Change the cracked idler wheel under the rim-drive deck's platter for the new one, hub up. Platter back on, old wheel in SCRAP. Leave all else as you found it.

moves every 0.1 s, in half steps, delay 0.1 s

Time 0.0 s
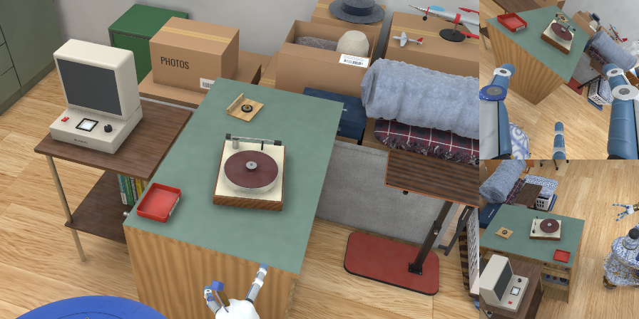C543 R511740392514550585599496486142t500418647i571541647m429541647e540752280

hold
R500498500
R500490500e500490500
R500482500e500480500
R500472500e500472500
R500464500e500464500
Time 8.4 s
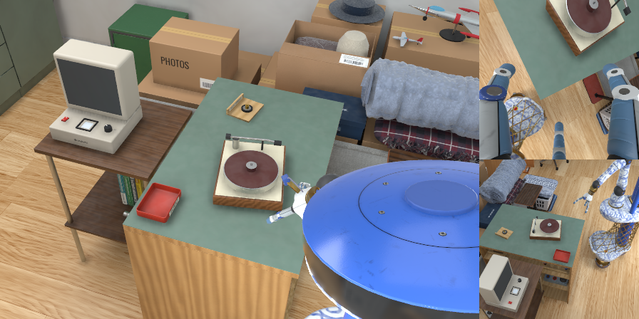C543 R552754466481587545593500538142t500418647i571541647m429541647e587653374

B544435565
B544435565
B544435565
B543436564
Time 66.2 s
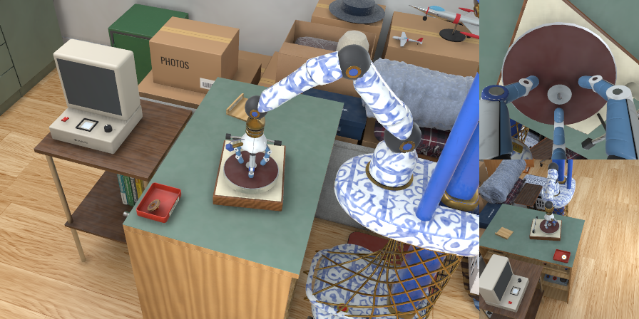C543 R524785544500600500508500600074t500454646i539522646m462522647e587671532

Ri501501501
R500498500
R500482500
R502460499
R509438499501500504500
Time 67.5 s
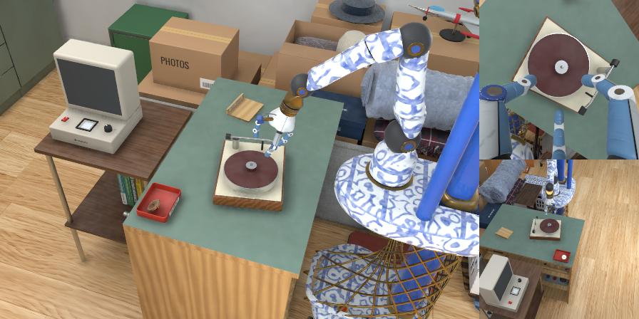C543 R537756542465593503508500600079t500452646i541524647m459524647e628653533

R525472498501500516500
R512486499500500507500
R504496499
R500500500
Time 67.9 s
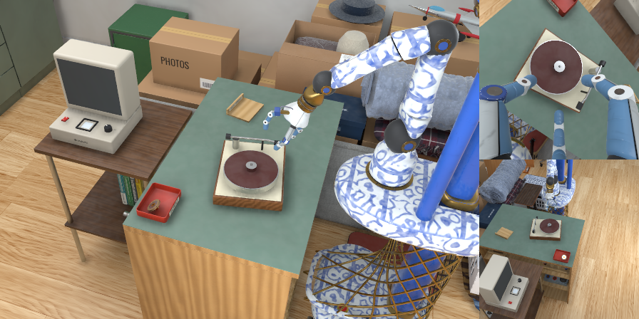C543 R543749542452588504508500600079t500452646i541524647m459524647e643653535

hold
hold
hold
hold
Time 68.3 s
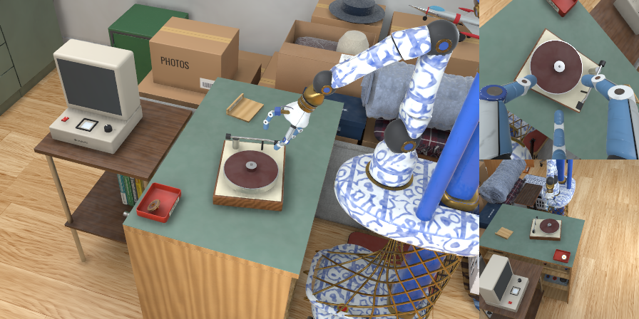C543 R543750542452588504508500600079t500452646i541524647m459524647e643653535

hold
hold
hold
hold
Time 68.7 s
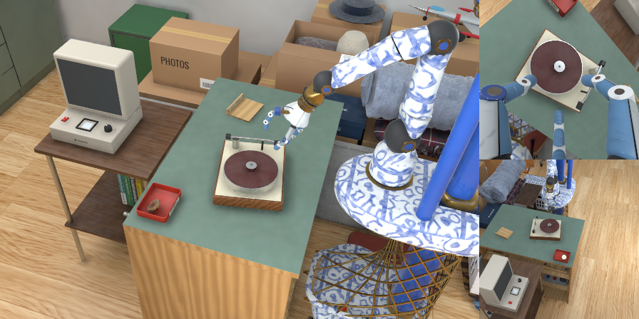C543 R543750542452588504508500600079t500452646i541524647m459524647e643653535

hold
hold
hold
hold
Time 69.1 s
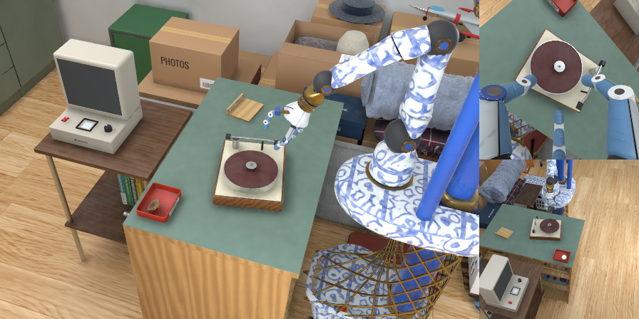C543 R543750542452588504508500600079t500452646i541524647m459524647e643653535

done
